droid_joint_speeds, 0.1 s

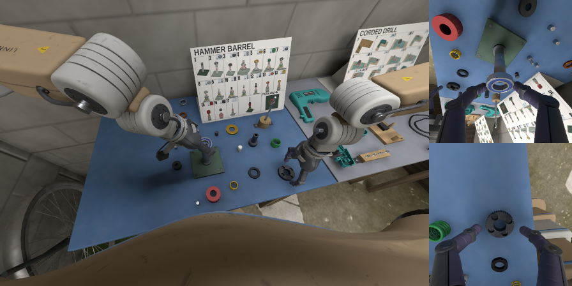R joints 107 47 -126 138 -65 -10 3, 254 -301 37, 0 0 -100, -99 14 0, 69, tips 0 -43 146, 0 43 146. L joints 101 10 -92 123 -71 -17 60, 333 -1 146, 29 -38 -88, 80 60 1, 45, tips 0 30 146, 0 -31 146. Torso joints 523. Base. Head -6 57. Camera 89 -9 529, 53 -5 -85, -10 -99 0

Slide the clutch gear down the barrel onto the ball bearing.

[-0.12, -0.02, -0.02, -0.08, 0.05, -0.10, -0.06, 0.45, 0.000, 0.000, 0.000, 0.000, 0.000, 0.000, -0.03, -0.02, -0.02, -0.03, 0.01, -0.04, -0.03, 0.76, 0.000, 0.000, 0.000, 0.000, 0.000, 0.000, 0.000, 0.000, 0.000, 0.00, 0.00, 0.00]
